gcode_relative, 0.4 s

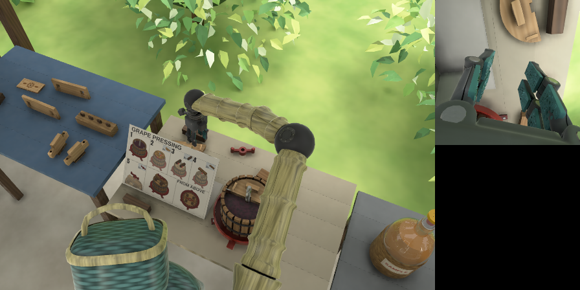R 832 24 944, 0 1 -100, 77 -64 -1, 48. Base. Camera -107 -193 2207, 58 8 -81, 14 -99 0

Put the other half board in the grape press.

G91 G1 X44.1 Y51.8 Z-74.3 A-0.2 B-0.3 C30.8 S47.9
